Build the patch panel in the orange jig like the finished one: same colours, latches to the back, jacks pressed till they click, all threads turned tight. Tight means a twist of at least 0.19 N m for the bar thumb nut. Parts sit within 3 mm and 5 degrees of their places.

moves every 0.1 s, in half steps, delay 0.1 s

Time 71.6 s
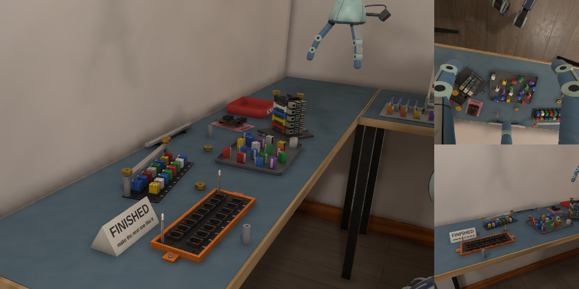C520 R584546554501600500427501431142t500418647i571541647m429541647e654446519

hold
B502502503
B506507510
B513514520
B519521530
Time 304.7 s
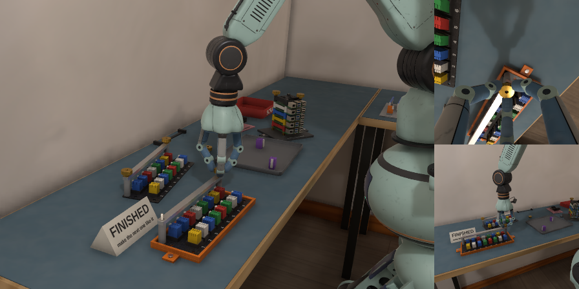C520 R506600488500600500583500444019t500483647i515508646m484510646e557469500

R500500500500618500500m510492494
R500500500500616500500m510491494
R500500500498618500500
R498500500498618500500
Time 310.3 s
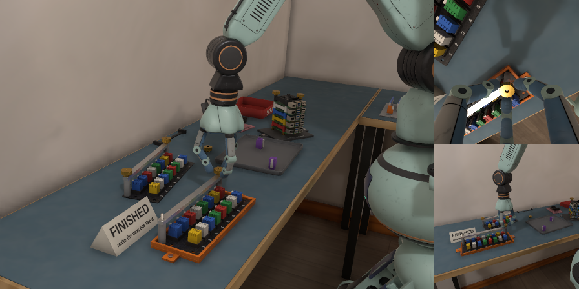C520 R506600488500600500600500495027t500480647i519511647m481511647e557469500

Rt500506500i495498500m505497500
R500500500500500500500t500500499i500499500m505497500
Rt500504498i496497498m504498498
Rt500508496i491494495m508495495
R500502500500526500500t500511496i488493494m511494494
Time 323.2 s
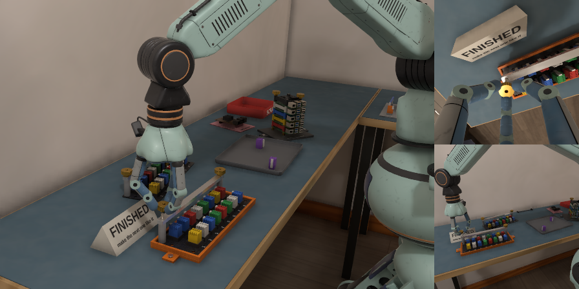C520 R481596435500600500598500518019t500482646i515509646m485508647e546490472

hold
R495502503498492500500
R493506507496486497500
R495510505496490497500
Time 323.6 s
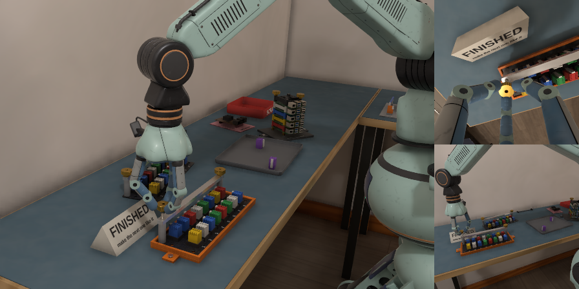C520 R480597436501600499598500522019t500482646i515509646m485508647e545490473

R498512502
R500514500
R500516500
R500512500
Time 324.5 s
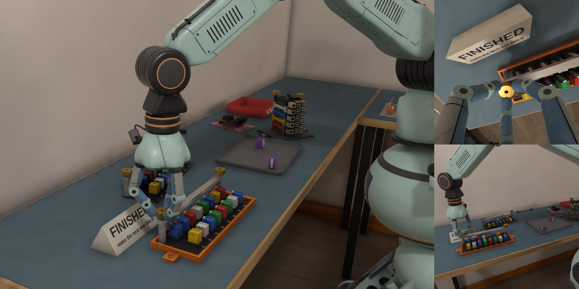C520 R480600436501600498599499511019t500482646i515509646m485508647e544492473

R498502500500620500500
R498502500498620500500
R498502500498620498500
R498502502500620498500
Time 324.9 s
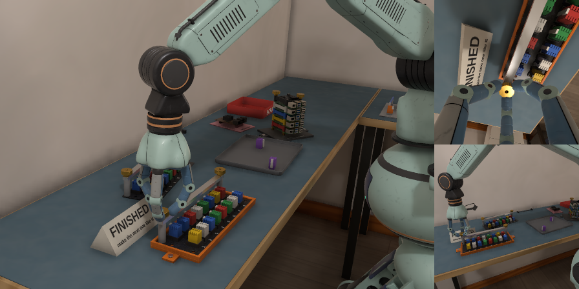C520 R480600436499600498572499430019t500483646i515509646m486509647e545491473

R498502500500620498500
R498502500500618500500
R498502502500618500500
R498502502500620500500
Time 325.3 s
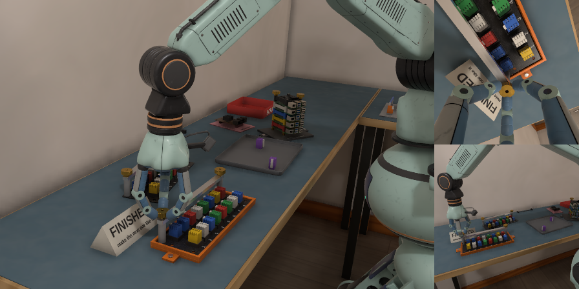C520 R480600436498600499492499400019t500483646i516509646m486509647e545491472

R498504502498620500500m511491493
R498502502498620500500
R498502502500618498500
R498502502500620498500
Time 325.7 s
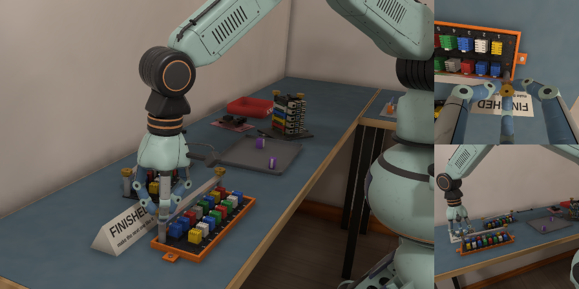C520 R480600436498600501418499443019t500482646i516509646m487509646e545491472

R500502502500620500500
R500502502500620500500t500509496i487496494m509492494
R500502502500618500500
R498502502500620500500
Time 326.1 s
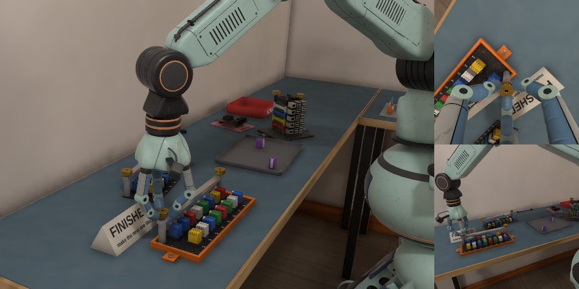C520 R480600436500600502404499528019t500482646i516508646m487508646e544492472

R500502502500620500500
R500502502498618500500
R500502502498618500500
R500502502500618500500
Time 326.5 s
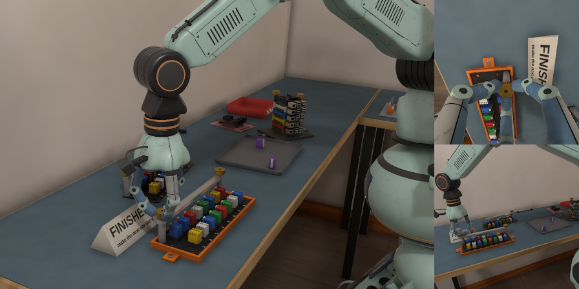C520 R480600436502600501462499593019t500482646i515509646m486507646e544493472

R500502500500618498500t500507497i492497497m508494496
R500502500500618498500t500502499i497499499m503498499
R500502500500610500500t500499500i501500500m500501500
R500502500500570500500t500497500i503501500m498501500
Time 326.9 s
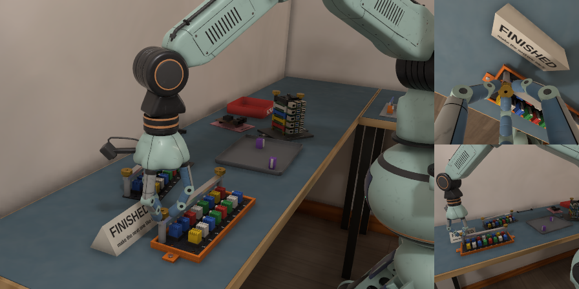C520 R480600436503600500547499588019t500481646i515509646m485508647e543493472

R500502500500524500500t500495500i505503500m496502499
Rt500492500i507504500m492504499
Rt500495501m493505500
Rt500498500m496503500
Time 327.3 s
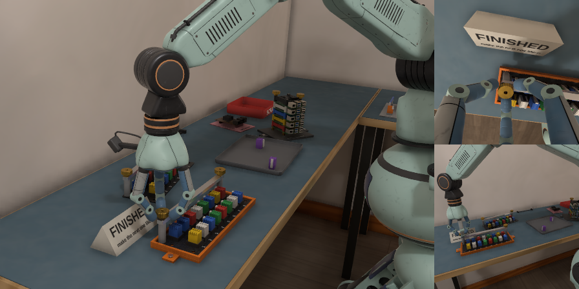C520 R480601436502600499572499569029t500476646i520511646m481510646e544493473

R500500500500492500500
R500500500500450502500i500500501
R500498500499406504500
R500498498501388504500
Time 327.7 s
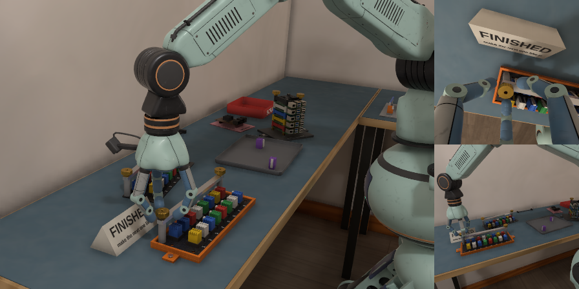C520 R480601436502600499560500580037t500474646i523513646m477513646e544492473

R500498498501382504500m500500501
R500498498500382502500
R500498500500382500500
R498498500502382500500
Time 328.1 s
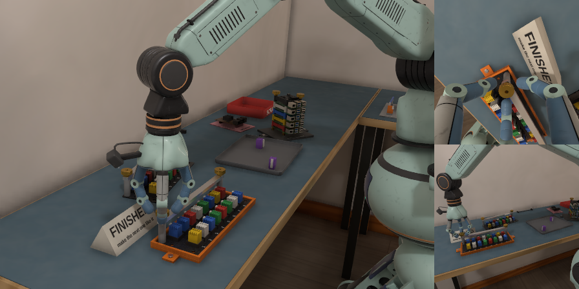C520 R480600436500600500479500598037t500474646i523513647m477513647e544492472

R500500500502384500500
R500500500500380500500
R500500500500384500500
R500500500500382502500
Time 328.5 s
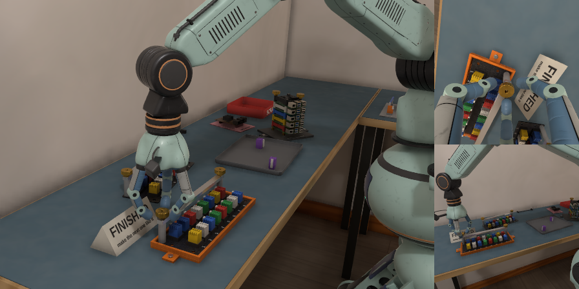C520 R480600436500600500411500545036t500474646i523513647m477513647e544492472

R500500500500384500500
R500500500502384500500
R500500500502382500500
R500500500500382500500
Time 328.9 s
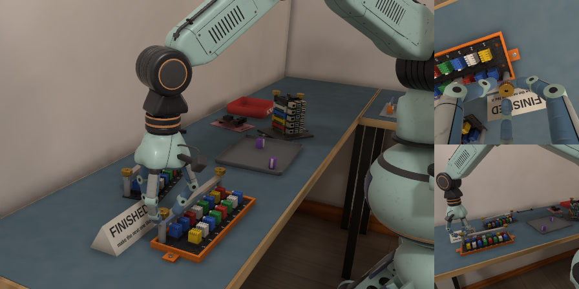C520 R480600436500600500408500460036t500474646i523513647m477513647e544492472

R500500500500384500500
R500500500500382502500
R500500500500384502500
R500500500502382500500
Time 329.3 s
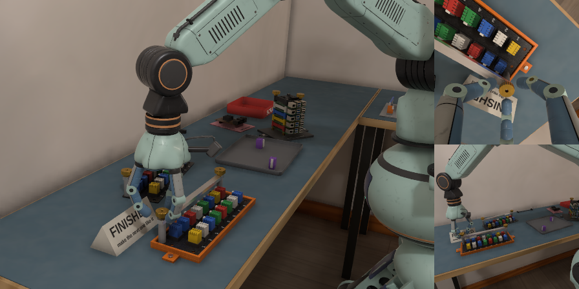C520 R480600436500600500472500404036t500474646i523513647m477513647e544492472

R500500500502384500500
R500500498500382500500
R500500500500382500500
R500500500502380502500
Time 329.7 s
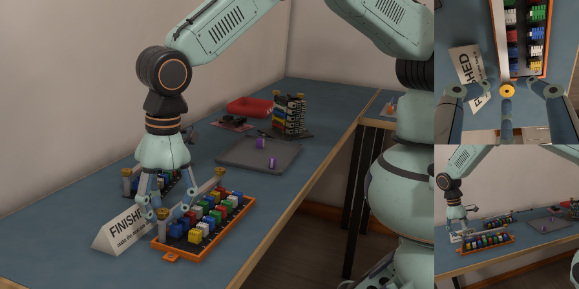C520 R480600436500600500557500418036t500474646i523513647m477513647e544492472

R500500500500382502500t500504501i495497500m505497500
R500500500500382500500
R500500500502390500500t500504500i495497499m505497499
R500500500500430502500t500506500i495497500m506497500
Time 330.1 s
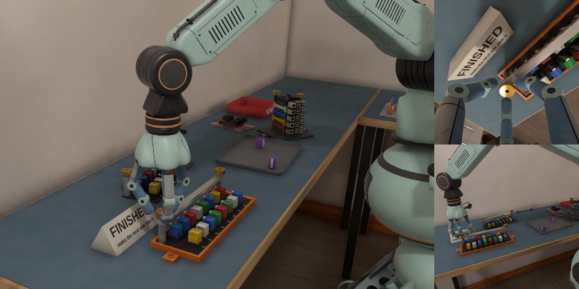C520 R480600436500600500600500492030t500477647i520511647m480511647e544492472

Rt500506500i495497500m505497500
R500500500500496500500t500505500i499500500m505498500
R500500500t500501499i498499499m502499499
Rt500505497i493496496m507496496
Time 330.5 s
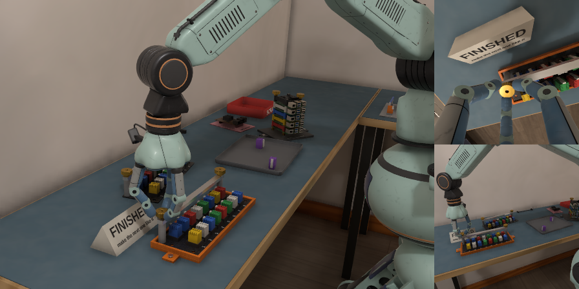C520 R480600436500600500597500523021t500482647i516509648m484509648e544492472

Rt500508496i488493494m511494494
Rt500507497i489494495m510495495
R500500500500528500500
R500500500500574500500
R500500500500604500500t500507497m510494495
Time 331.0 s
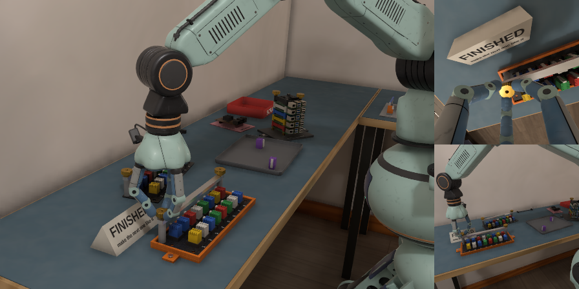C520 R480600436500600500599500515019t500483646i516508646m485509647e544492472

R500500500500614500500i489496495m510493495
R500500500498618498500t500508496i487495494m511493494
R500500500498616498500t500509496i486494493m512492493
R500500500500618500500
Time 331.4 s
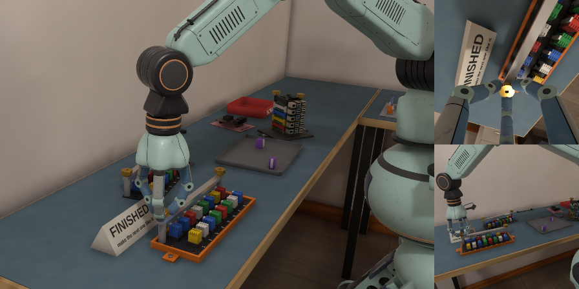C520 R480600436500600500578500438019t500483646i516508646m485509647e544492472

R500500498500620500500
R500500498500618500500i486495493
R498500500498616500500
R498500500498618500500
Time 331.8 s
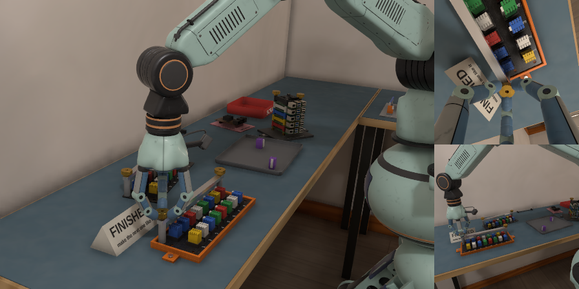C520 R480600436500600500502500400018t500483646i516508646m485509646e544492472

R500500500498618498500
R500500500500616498500
R500500500500616500500
R498500500500618500500
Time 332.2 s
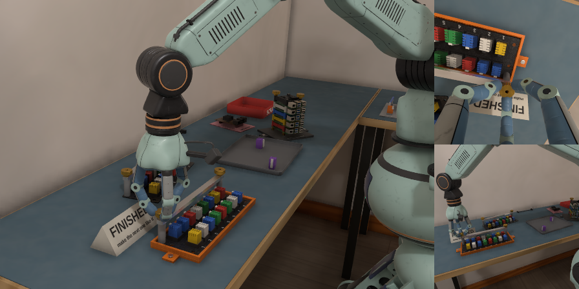C520 R480600436500600500424500435018t500483646i516508646m485509646e544492472

R498500502498618500500
R500500502498618500500
R500500502498618500500i486496494m512492494
R500500502500618500500
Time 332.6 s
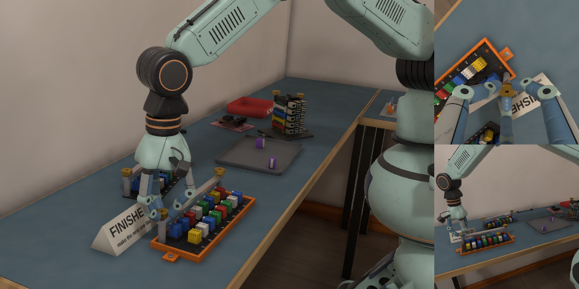C520 R480600436500600500401500517018t500483646i516508646m485508646e544492472

R500500502500618498500
R500500502500618498500
R500500502500618500500
R500500500500620500500
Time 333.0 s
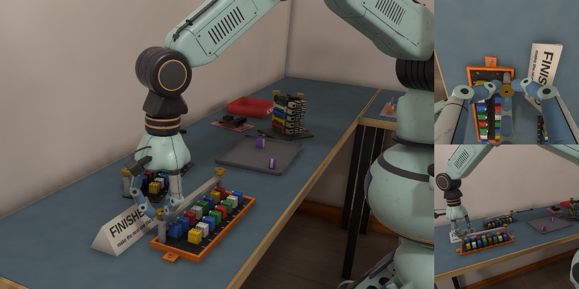C520 R480600436501600500450500586018t500483646i515508646m485508646e544492472

R500500500498618500500
R500500502500618500500t500505498i493498497m506496497
R500500502500616500500t500499500i500499500m501500500
R500500500500592500500t500498500i502501500m498501500
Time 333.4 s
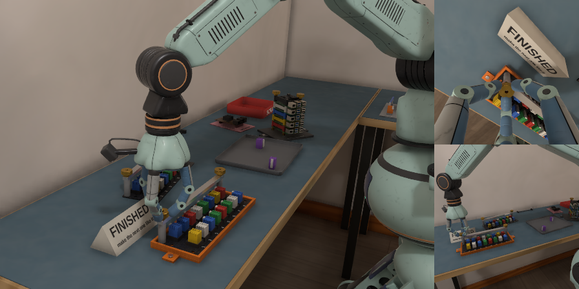C520 R480600436500600500535500594019t500483646i515508646m484508647e544492472

R500500500500544500500t500496500i504502500m497502500
Rt500492500i507505500m493504500
Ri506505500m493504499
Rm495503500
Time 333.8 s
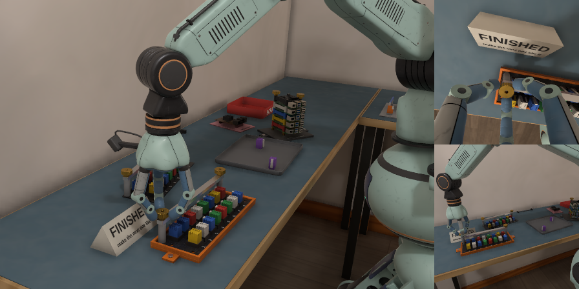C520 R480600436500600500570500571027t500478647i519510646m481511647e544492472

Rm498501500
R500500500500474500500
R500500500500428500500
R500500500500394500500
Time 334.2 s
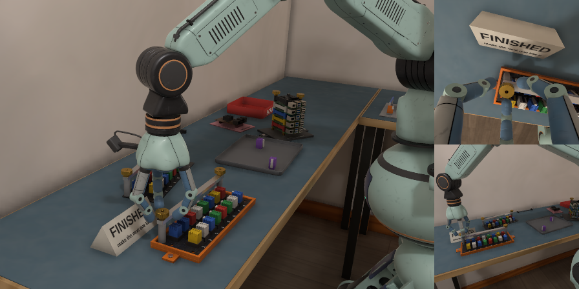C520 R480600436500600500564500576038t500473647i523513647m477513647e544492472

R500500500500382500500
R500500500500382502500
R500500500500384502500
R500498500502382500500
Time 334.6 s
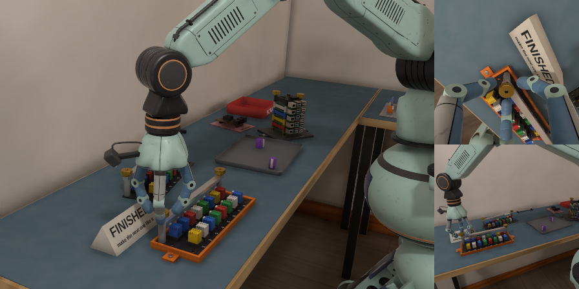C520 R480600436500600500487500599038t500473647i523513647m477513647e544492472

R500498500502382500500
R500500498500382500500
R500500500500382500500
R500500500500384500500
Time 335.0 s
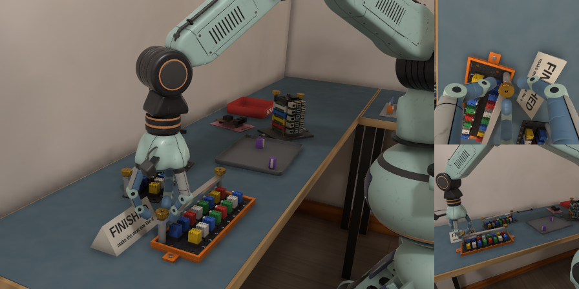C520 R480600435500600500415500552038t500473647i523513647m477513647e544492472

R500500500500380500500
R500500500500382502500
R500500500500382502500
R500500500502382500500
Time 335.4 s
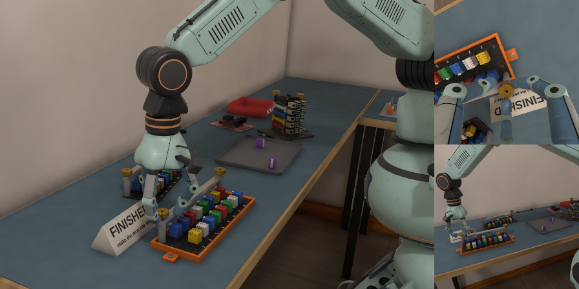C520 R480600435500600500405500468038t500473647i523513647m477513647e544492472

R500500500502384500500
R500500500502382500500
R500500500500382500500
R500500500500382500500
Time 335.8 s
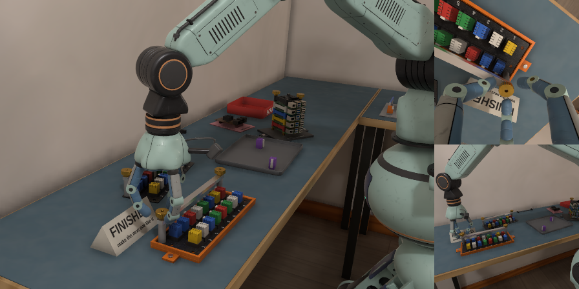C520 R480600436500600500465500406038t500473647i523513647m477513647e544492472

R500500500500384502500
R500500500500382502500
R500500500502382500500
R500500500502382500500
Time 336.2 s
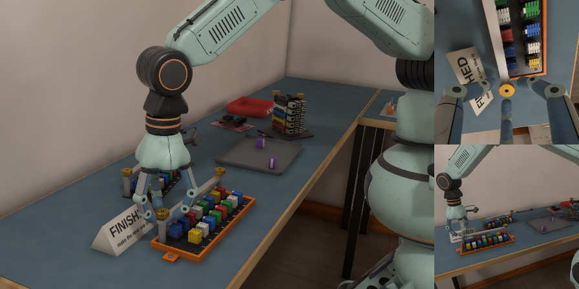C520 R480600436500600500550500413038t500473647i523513647m477513647e544492472

R500500500500380502500
R500500500500382502500t500505500i496498500m505497500
R500500500502382500500
R500500500502408500500t500505500i496498500m505497500
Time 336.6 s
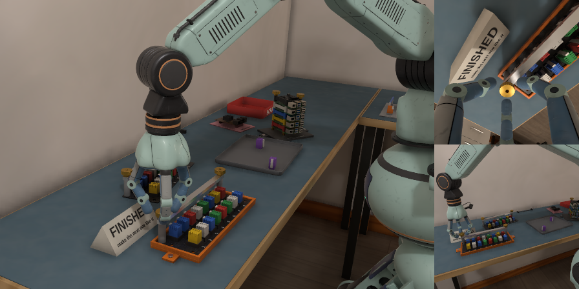C520 R480600436500600500599500483036t500474647i523513647m477513647e544492472

R500500500500456500500t500505500i496497500m505497500
Rt500505500i496497500m505497500
R500500500500498500500t500505500i496497500m505497500
Rt500501500i495498500m505497500
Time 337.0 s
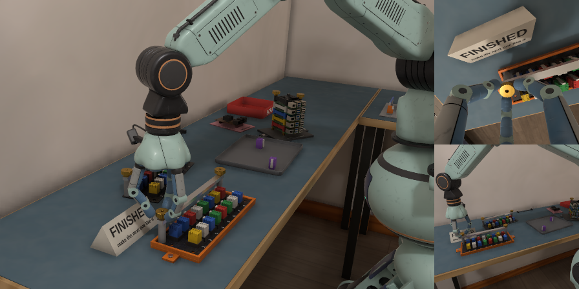C520 R480600436500600500597500525023t500481647i518510647m483509647e544492472

Rt500501499i498500499m502499499
R500502500500528500500t500505498i494497497m507496496
R500502500500574500500t500510496i490494494m511494493
R500502500498606500500t500511495i487493493m513492492
